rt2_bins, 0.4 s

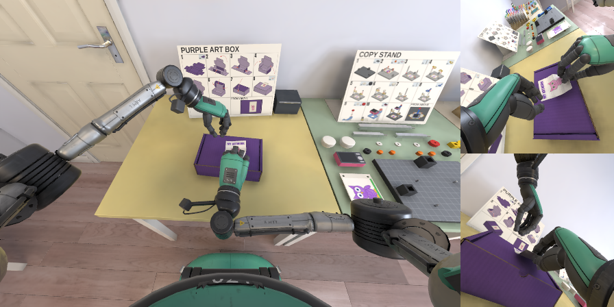R 443 -6 867, 80 -16 -59, 58 -8 81, 0, tips 13 41 124, 21 50 124, 4 53 125, -12 46 120, -27 50 110. L 522 41 894, -8 -5 -100, -18 98 -3, 7, tips 15 -36 124, 21 -58 125, 4 -58 125, -13 -59 121, -28 -61 109. Base. Head 0 45. Camera 136 0 1283, 61 0 -79, 0 -100 0

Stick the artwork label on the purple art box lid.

0 133 130 131 129 128 121 255 129 129 127 128 128 128 128 128 128 128 128 128 128 128 128 128 128 128 128 128 128 235 128 128 128 128 128 128 128 128 128 128 128 128 128 128 128 128 128 128 128 128
